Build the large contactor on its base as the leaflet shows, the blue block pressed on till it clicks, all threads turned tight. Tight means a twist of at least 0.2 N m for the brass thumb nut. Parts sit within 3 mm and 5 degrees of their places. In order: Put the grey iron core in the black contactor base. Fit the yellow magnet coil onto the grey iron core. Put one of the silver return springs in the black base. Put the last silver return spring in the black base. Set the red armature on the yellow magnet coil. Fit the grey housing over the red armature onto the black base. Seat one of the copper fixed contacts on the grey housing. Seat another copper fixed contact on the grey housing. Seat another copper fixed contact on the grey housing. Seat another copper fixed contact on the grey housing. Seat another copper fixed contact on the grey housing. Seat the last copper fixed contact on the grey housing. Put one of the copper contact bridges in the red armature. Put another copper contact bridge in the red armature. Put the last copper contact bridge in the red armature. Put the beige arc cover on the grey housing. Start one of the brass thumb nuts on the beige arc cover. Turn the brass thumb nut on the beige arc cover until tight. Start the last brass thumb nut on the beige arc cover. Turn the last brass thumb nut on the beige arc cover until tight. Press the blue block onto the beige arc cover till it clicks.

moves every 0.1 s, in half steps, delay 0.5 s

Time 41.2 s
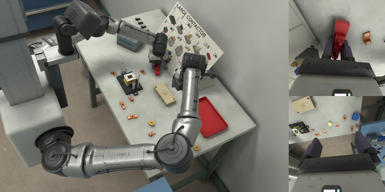C553 R560724418500600500545500411094e542691340 L544793517500600500401500487025e465727520

L492462492500498500500
L476436480500492500500
L454422466500486500500
L437412451500482500500
L426412441498480501500
L421414436498478501500e445442529
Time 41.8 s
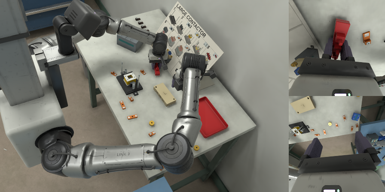C553 R560724418500600500545500411094e542691340 L544791516500600500401500487025e464724521

L420418433498476501500e448440521
L415440431499474503500e453452517
L412470430499474503500e457474517
L426512441498480501500e470498516
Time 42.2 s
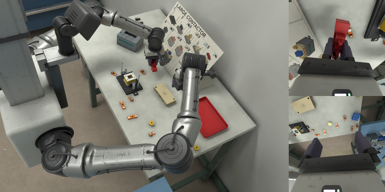C553 R560724418500600500545500411094e542691340 L534776509501600501403501477025e454713528

L452552460498486501500e491518509
L477568482
L493560494
L502538499
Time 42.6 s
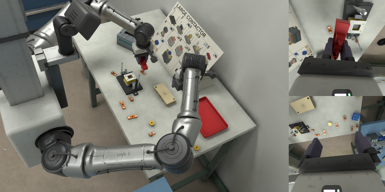C553 R560724418500600500545500411094e542691340 L516762495500600501408500460025e444704532

L500522500
L500510500
hold
hold
